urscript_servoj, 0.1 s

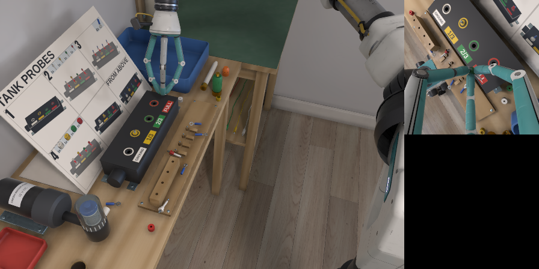R joints 111 51 -101 89 124 -82 98, 618 -218 122, -14 43 -89, 43 -79 -44, 6, tips 0 -11 199, 9 6 199, -6 1 198. Torso joints 260. Base. Camera 204 397 741, 29 -61 -73, -90 -44 1
servoj([1.9384, 0.8879, -1.7607, 1.5565, 2.1634, -1.4279, 1.7106])
rq_move(246)
set_thumb([0.000, -0.011, 0.199])
set_index([0.009, 0.006, 0.199])
set_middle([-0.006, 0.001, 0.198])
set_torso([0.260])
set_base([0.000, 0.000, 0.0000])

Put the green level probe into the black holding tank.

servoj([1.8342, 0.8653, -1.6796, 1.4615, 2.3012, -1.3833, 1.5757])
rq_move(255)
set_thumb([0.000, -0.005, 0.197])
set_index([0.001, -0.003, 0.195])
set_middle([-0.003, 0.002, 0.198])
